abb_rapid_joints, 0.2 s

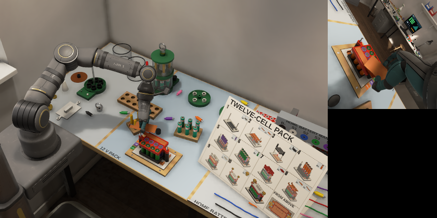R joints -18 69 -77 91 31 81 100, 356 -272 933, 0 0 -100, -94 -34 0, 23, tips 14 15 91, 14 62 92, 5 38 53. Torso joints 566. Base. Camera -459 -913 2029, 60 40 -69, 56 -83 0
MoveAbsJ [-18.5,68.8,-76.8,90.7,30.9,81.5,99.6], vmax, fine, tool0;
g_MoveTo 22.7;
Set_thumb [13.9,14.7,91.2];
Set_index [13.6,62.3,91.6];
Set_middle [5.4,37.8,52.6];
Set_torso [566.2];
Set_base [0.0,0.0,0.0];

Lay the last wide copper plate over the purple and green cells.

MoveAbsJ [-10.1,70.6,-76.4,84.5,32.9,88.8,106.8], vmax, fine, tool0;
g_MoveTo 7.3;
Set_thumb [14.0,23.7,89.0];
Set_index [14.5,53.4,88.6];
Set_middle [5.4,37.8,52.5];
